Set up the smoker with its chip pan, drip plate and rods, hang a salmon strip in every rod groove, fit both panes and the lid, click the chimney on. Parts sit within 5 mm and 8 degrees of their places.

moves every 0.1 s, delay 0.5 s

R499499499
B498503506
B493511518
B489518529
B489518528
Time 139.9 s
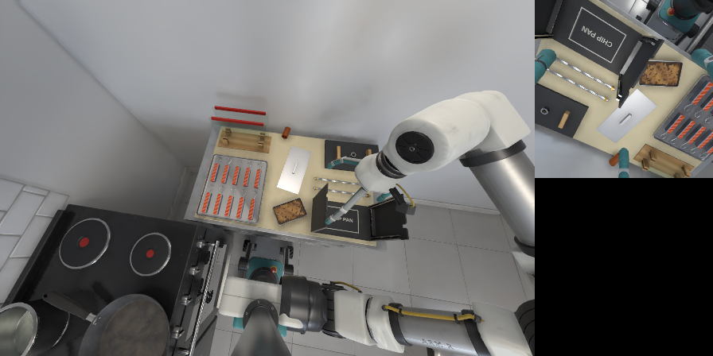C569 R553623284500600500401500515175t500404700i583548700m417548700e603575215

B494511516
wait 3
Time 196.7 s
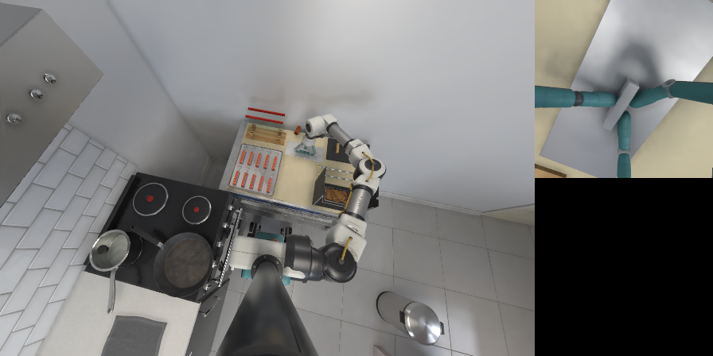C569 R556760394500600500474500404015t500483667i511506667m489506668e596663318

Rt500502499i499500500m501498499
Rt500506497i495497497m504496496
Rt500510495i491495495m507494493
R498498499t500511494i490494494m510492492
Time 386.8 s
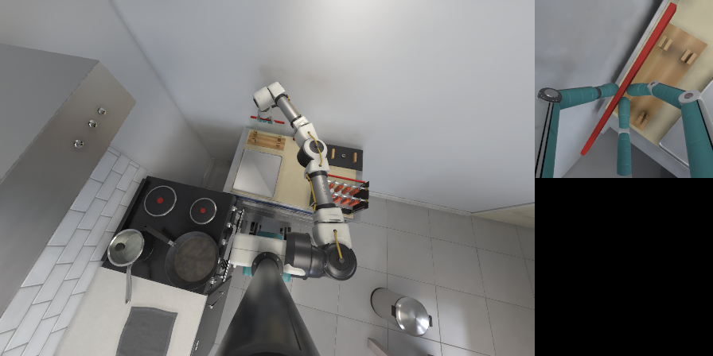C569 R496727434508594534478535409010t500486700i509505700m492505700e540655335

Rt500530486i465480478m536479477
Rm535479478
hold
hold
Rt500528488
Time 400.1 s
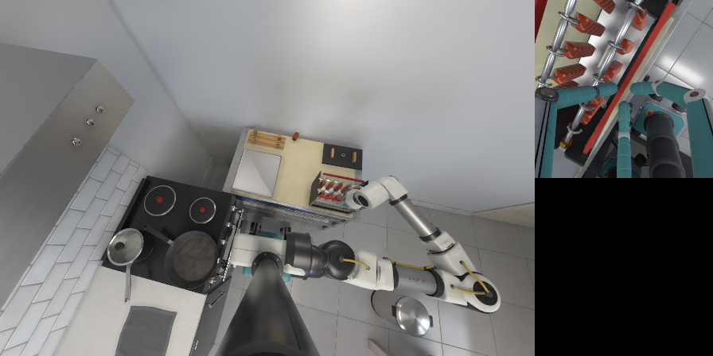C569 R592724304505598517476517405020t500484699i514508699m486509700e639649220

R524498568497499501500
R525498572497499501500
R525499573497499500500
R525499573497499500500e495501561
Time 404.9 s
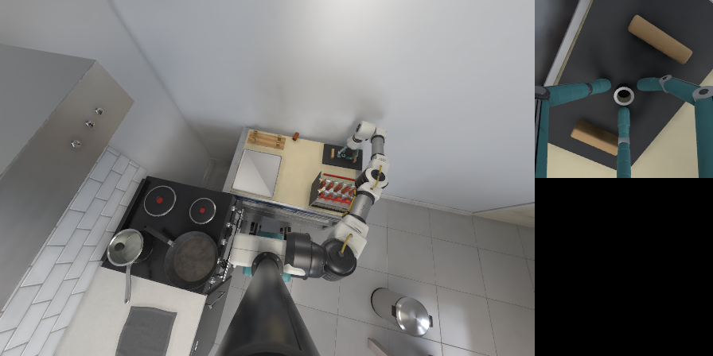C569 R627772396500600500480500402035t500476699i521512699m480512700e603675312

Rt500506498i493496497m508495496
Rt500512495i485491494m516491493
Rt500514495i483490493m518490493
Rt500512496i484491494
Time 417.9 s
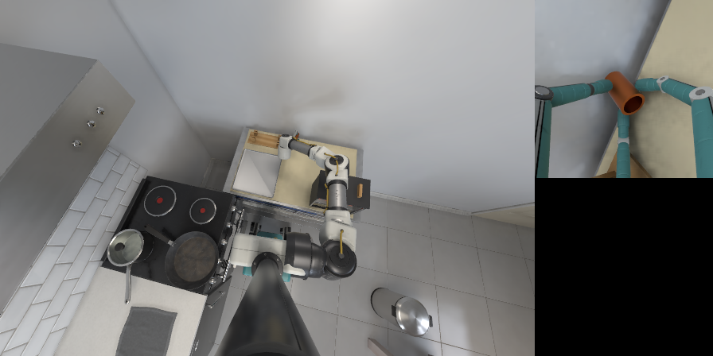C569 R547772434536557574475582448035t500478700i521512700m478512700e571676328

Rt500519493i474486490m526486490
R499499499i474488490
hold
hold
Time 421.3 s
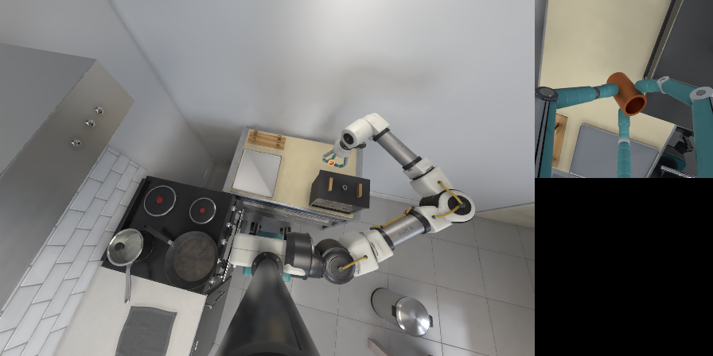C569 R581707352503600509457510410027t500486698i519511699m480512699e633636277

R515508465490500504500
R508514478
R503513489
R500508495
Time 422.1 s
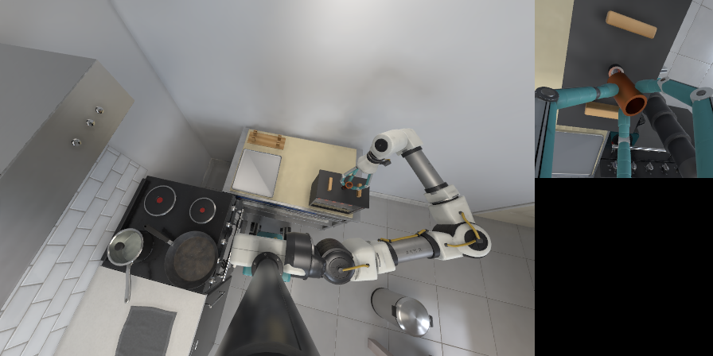C569 R594704321491598483457480412027t500486698i519512699m480512699e639642255

hold
Rm529492489
hold
R498499500
Ri471492490
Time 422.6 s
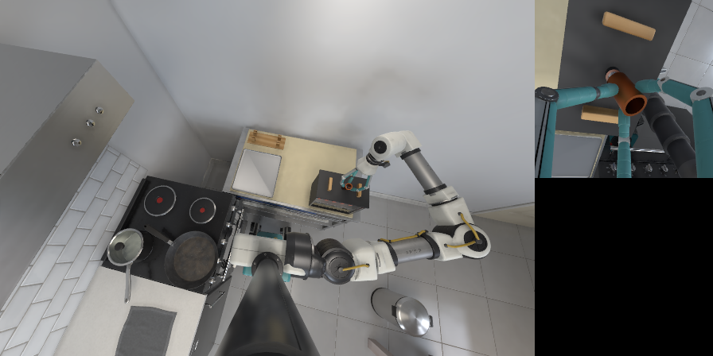C569 R595706320491598482457480412027t500486698i519512699m480512699e640642254

hold
Rt500508498
hold
Rm530492489
hold
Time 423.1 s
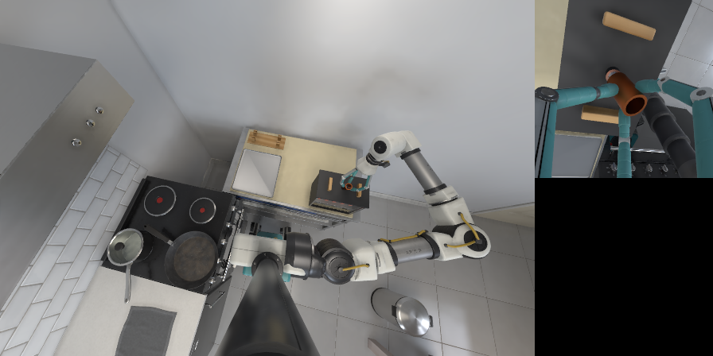C569 R595706320491598482457480412027t500486698i519512699m480512699e640642254

R499501499499500500500
R499503500498500501500
R500505500
R500505501498500501500
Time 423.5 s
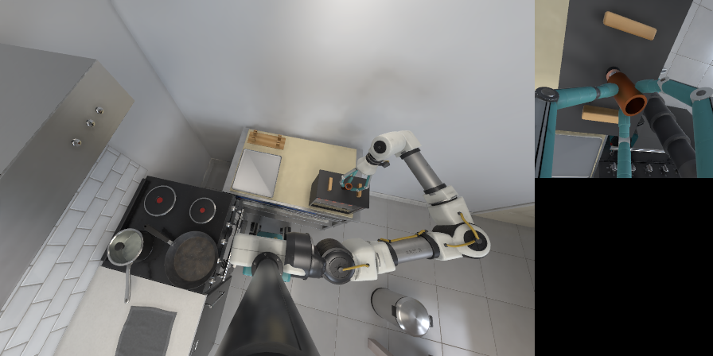C569 R595706320491598482457480412027t500486698i519512699m480512699e640642254

R500505500498500500500
R499505501498500500500t500507497
R500504503497500501500
R501502505495500502500i471493489
R502501506493500504500t500507498
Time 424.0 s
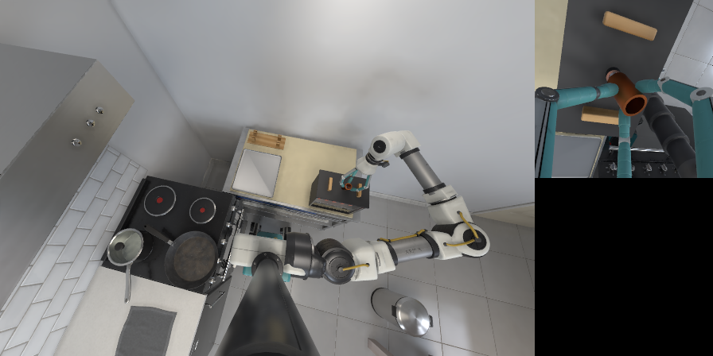C569 R595707320490598480458478412027t500486698i519512699m480512699e640642255

R502501507491500504500
R502502507489500505500
R502503507488500506500
R501504505489500506500
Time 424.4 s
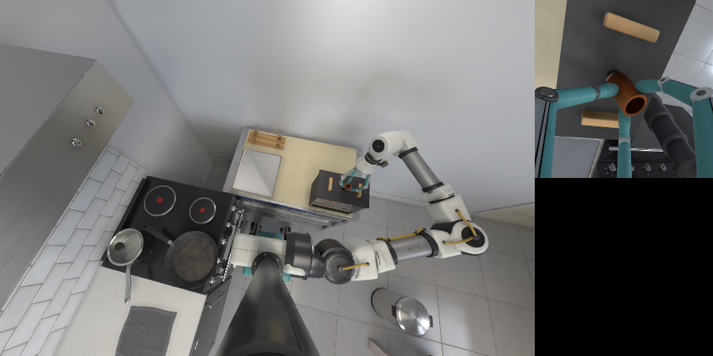C569 R595709321490597478458476413027t500486698i519512699m480512699e640643256

R501505504491500504500
R500505502493500503500
R500505501495500502500
R499506500496500502500
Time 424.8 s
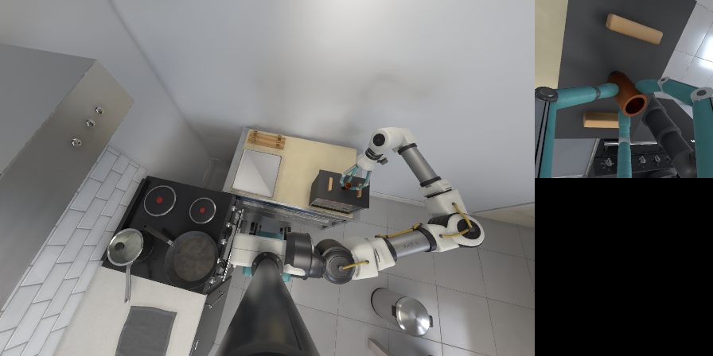C569 R596709323485594470459466415027t500486698i519512699m480512699e638642262

R499506500
hold
R499501499499500500500
hold
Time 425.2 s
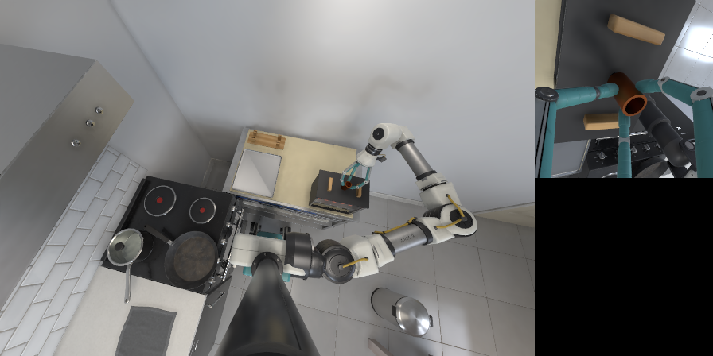C569 R596711323480589459461455420027t500486698i519512699m480512699e637643267

hold
Rt500506499
hold
R498500499t500504499i478493493m522493493
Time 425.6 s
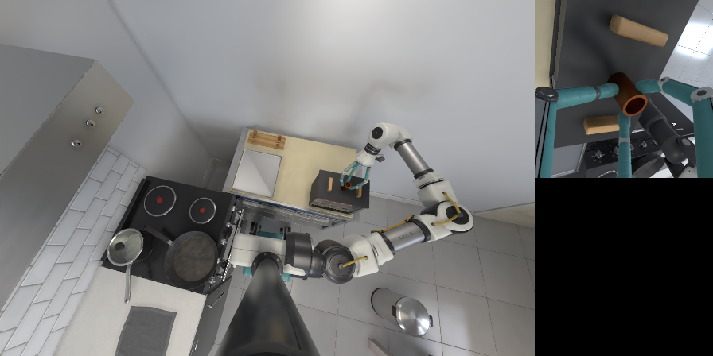C569 R597713324479587456462451421027t500486698i519513699m480513699e636644269

Rt500502499i492498498m508498498
Rt500500499i501500500m499500500
Rt500499500i501501500m499501500
Rt500498500i501501500m499501500
Rt500497500i501501500m499501500
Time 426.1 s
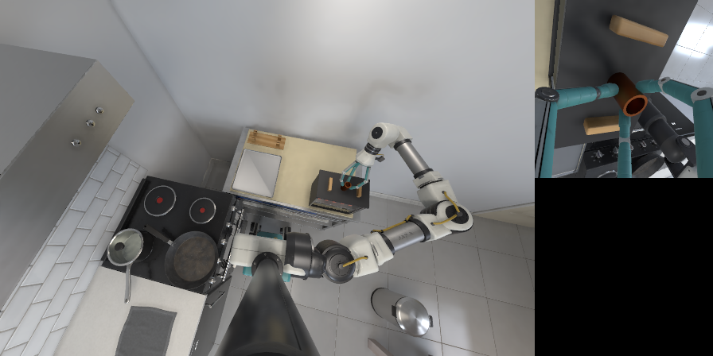C569 R597713324479587456462451422027t500486698i519513699m480513699e636644270

Rt500491501i504502500m495502500
Rt500489501i506503500m495502500
Rt500491501i504501500m497501500
Rt500495501i500499500m501499500
R499498498501500500500
R498494497507500497500
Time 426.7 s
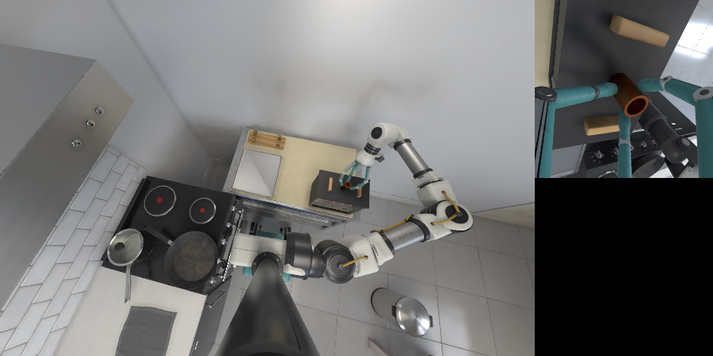C569 R597713324479587456462451422033t500484698i522514699m478514699e636644270

R496489494513500494500
R495485492519500491500
R494483490522500490500
R494482490523500489500
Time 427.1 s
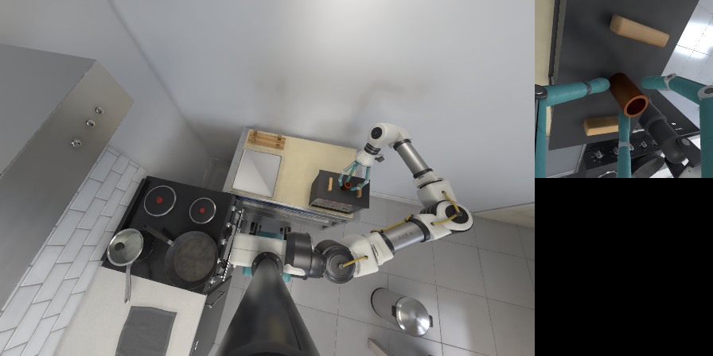C569 R596713323479587456462451422047t500472699i527516699m474516700e636644270

R494483490523500489500
R494484491522500489500
R495486492519500491500
R496490494513500494500
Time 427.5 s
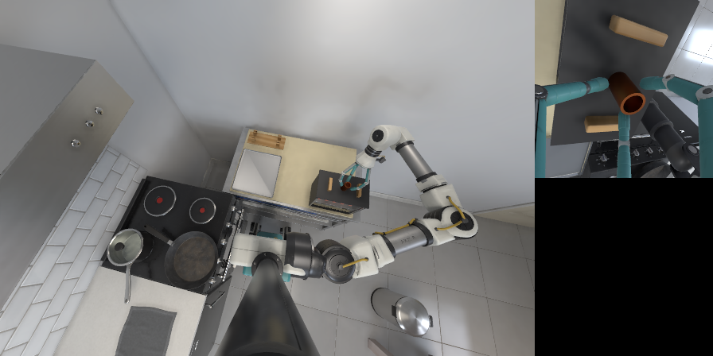C569 R596711323483592465460461417045t500471700i525515699m475515700e638643264

hold
R498497499
R498498500501500499500t500503500i498498500m502498500
Rt500509500i493496500m507496500
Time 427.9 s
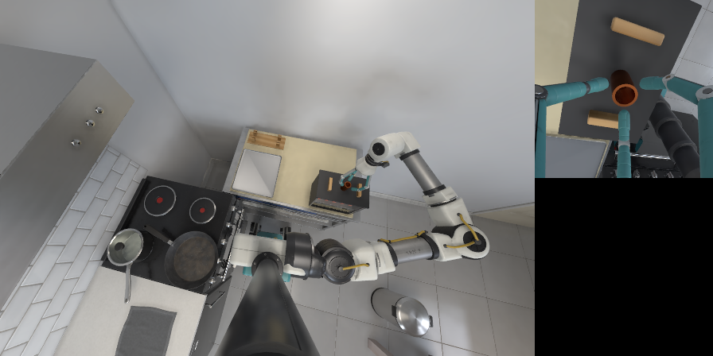C569 R596707322495599489457487411045t500471700i525515699m475515700e640643252

Rt500512500i490494500m510494500
Rt500512500i490494500m510494500
Rt500505500i491494500m509495500
Rt500505500i496498500m504497500
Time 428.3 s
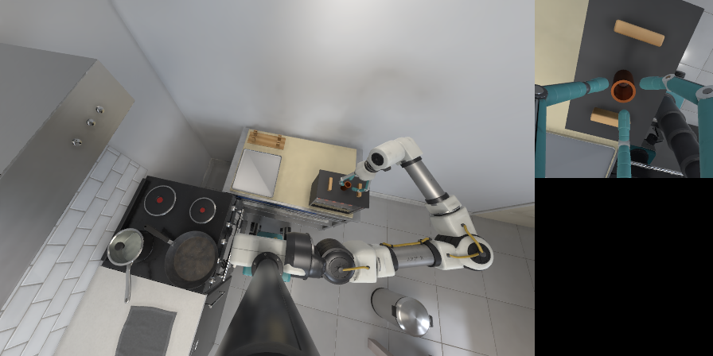C569 R596705322500600500457500410045t500471700i525515699m475515700e641644247

Rt500501500i499500500m501499500
Rt500507498i494497497m507496497
Rt500501500i498499500m501500500
R498500499t500504498i495497498m506497498
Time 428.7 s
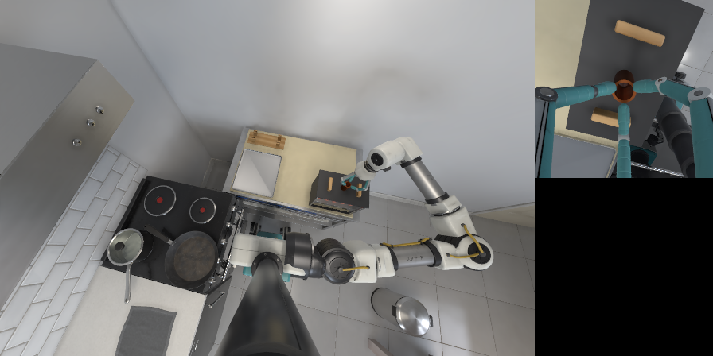C569 R596705322500600500456501410022t500484700i516509699m485509700e641644247

R498502499t500508497i490494496m510494496
Rt500498501i501501501m498501501
Rt500496502
hold
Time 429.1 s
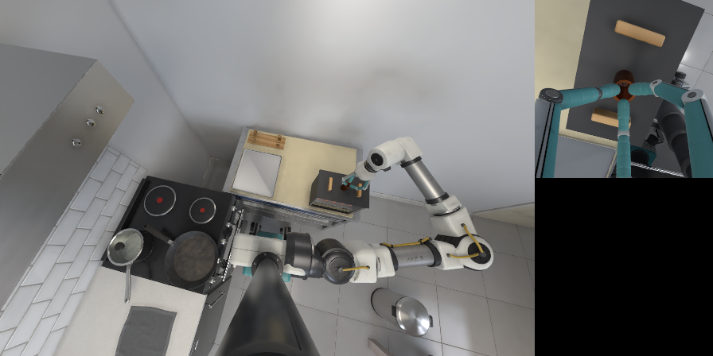C569 R596705322500600500456501410011t500489699i511506699m490505699e641644247

Ri502501501
hold
hold
R499500499
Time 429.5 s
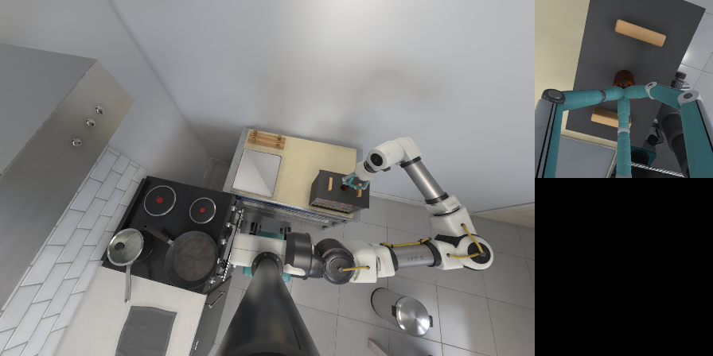C569 R596705322500600500457501410000t500493698i506503697m495503697e641644247

R499503499
R499506499
R499507499
R499510499
R499512499t500498501i502501501
R499513499t500496502m497502502
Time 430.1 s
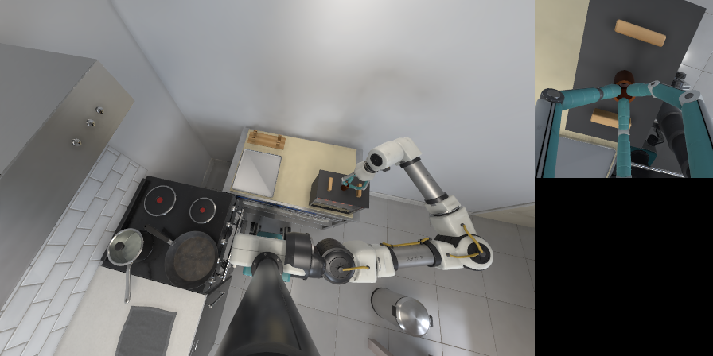C569 R596706322500600500456501410009t500489699i509506700m490505699e641644247

R499514499i505503503m495503503
R500515499t500494502i507504503m494504503
R501516499t500493503i508505504m493505504
R500517500t500492503i508507504m492506505
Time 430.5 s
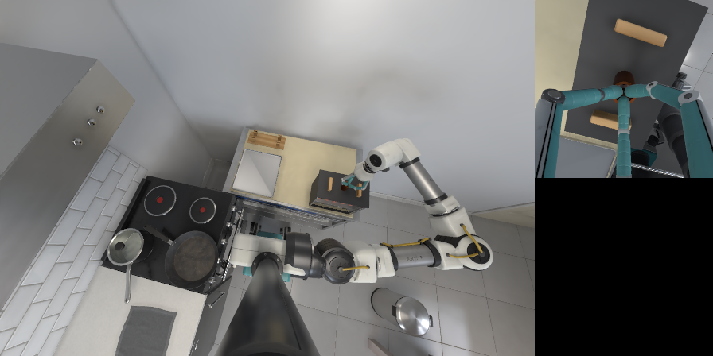C569 R596707322500600501456501410003t500492698i507504698m493504698e641645247

Ri509507505m491507506
R500518500t500491503i510508505m490508506
Rt500490503i511509505m489508506
R500519500t500489503i512510505m488509506
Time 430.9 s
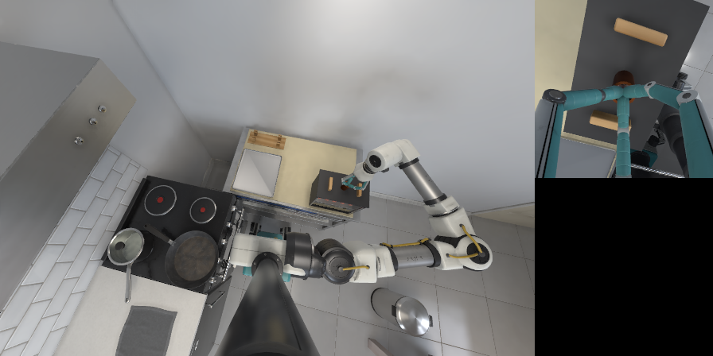C569 R596708323500600501456501410000t500493698i505502697m495502697e642645247

Ri513511506m487510507
Rt500488503i514512506m486511507
Rt500487504i515513507m485512508
Ri516514507m484513508
Rt500486504i516515507m483514508
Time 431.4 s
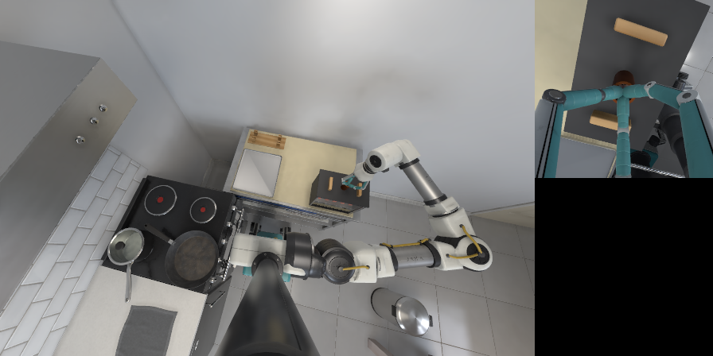C569 R597708323500600502456502410000t500492698i505502697m495502697e643645248

Rt500485505i517515508m482515509
R500503502499500500500i518516508m481515509
R500506501t500484505i519517508m480516509
R500505500i520518508m479517509
R499501499t500483505i521517507m479516508
R499495498499500499500t500482504i522517506m478516507
R499491499t500481504i522517506m477517506
R498487498i522516505
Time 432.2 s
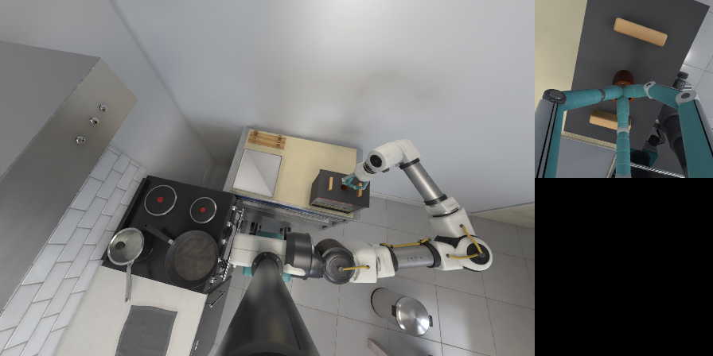C569 R597707323500600501456501410001t500492699i506502698m494502698e642645247

R498486497t500496501
R497483498t500511497i496495498m487507502
R497480499t500514497i485487496m511490496
R498476499t500501497i492491495m509491494
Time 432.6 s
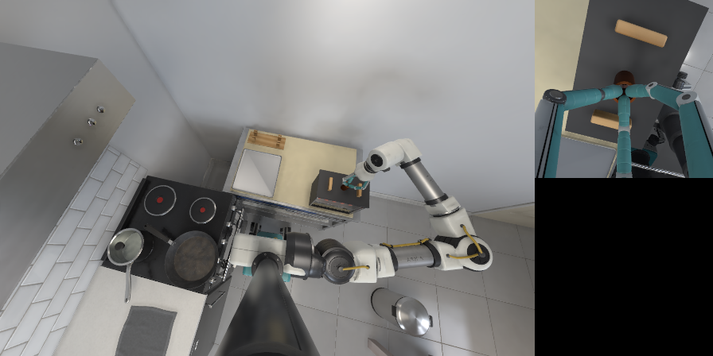C569 R596706322500600501456501410008t500490700i509506700m492506701e641645247

R498469500t500490499i503500497m503496495
R499460499t500483499i512506498m492504497
R499453499t500483500i514508499m487507499
R500452499t500484500i514508500m486508500
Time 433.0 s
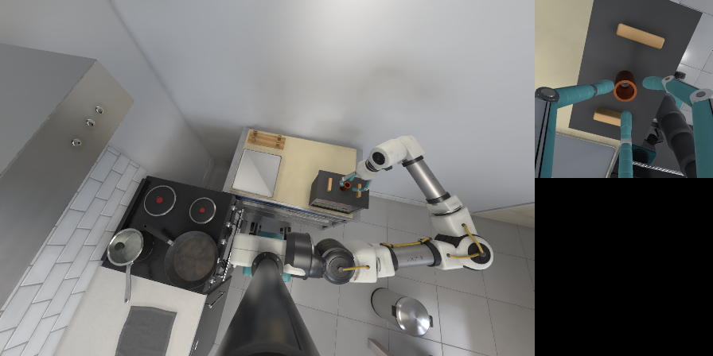C569 R596702322500600500456500410041t500482701i523516704m472520706e641644247

R500458499
R499469499
hold
R498491499
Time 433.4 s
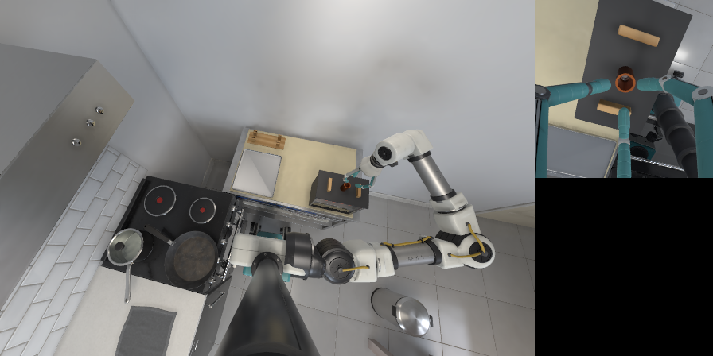C569 R596692322500600500457501410043t500472699i524514700m476514699e640642249

hold
hold
hold
hold
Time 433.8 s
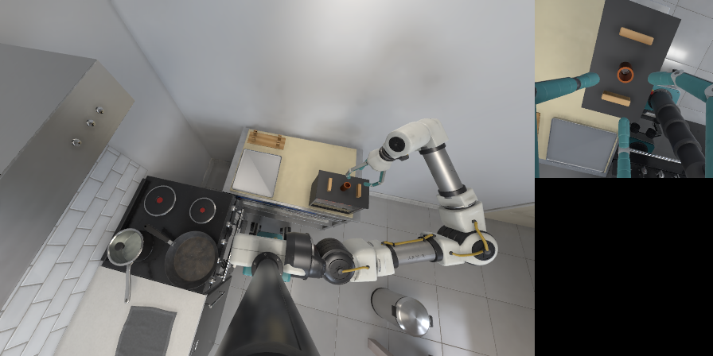C569 R596680322500600500457501410070t500459699i535520700m464521700e640639251

hold
hold
hold
hold
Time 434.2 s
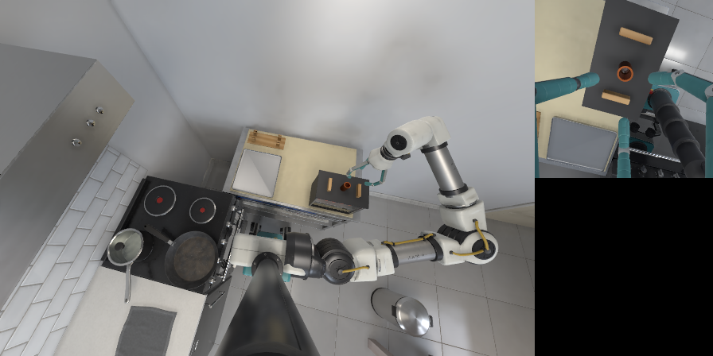C569 R596679322500600500457500410070t500459699i536520700m464521700e640638252

hold
hold
hold
hold
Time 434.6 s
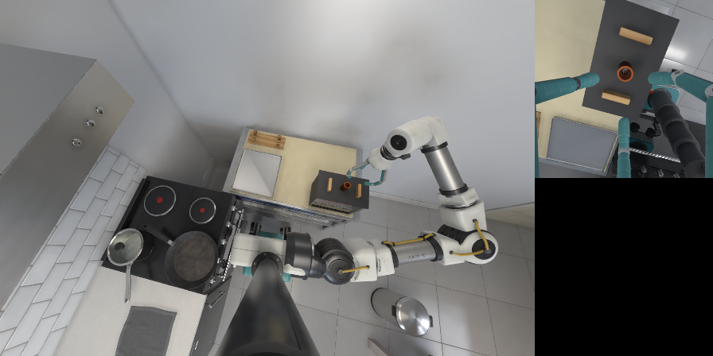C569 R596679322500600500457500410070t500459699i536520700m464521700e640638252

hold
hold
hold
hold
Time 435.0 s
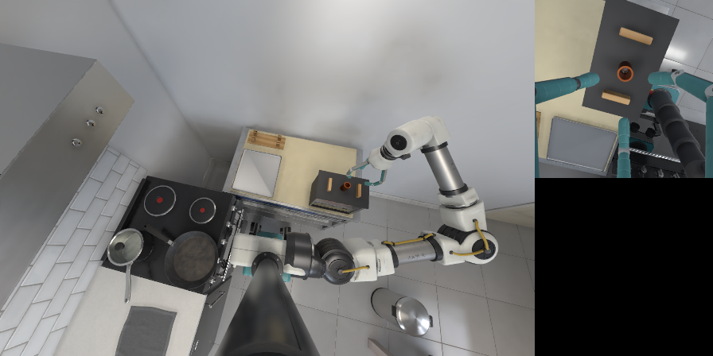C569 R596679322500600500457500410070t500459699i536520700m464521700e640638252

done
